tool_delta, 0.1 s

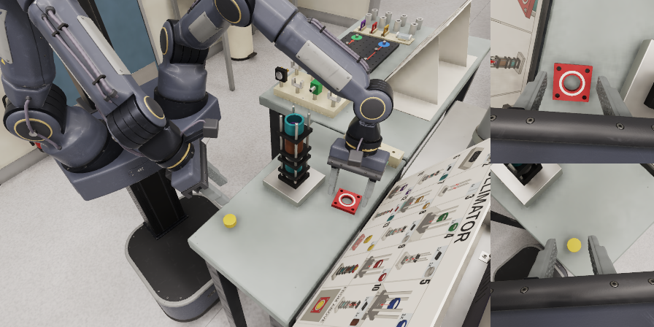R -97 504 417, 47 88 6, 12 0 -99, 40. L 175 595 455, -13 97 -22, -86 0 52, 64. Base. Camera 630, -7 72 69, 100 9 0

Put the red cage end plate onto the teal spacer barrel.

R500500500 L496500514 B500500500
